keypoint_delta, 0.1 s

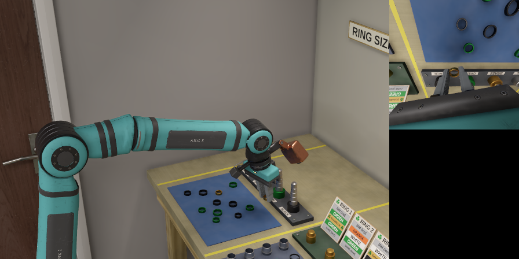R 180 937 1488, 17 98 12, -59 0 81, 23. Camera 999, -2 43 90, 100 4 0

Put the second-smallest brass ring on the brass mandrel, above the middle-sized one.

R503460556495500502512500490
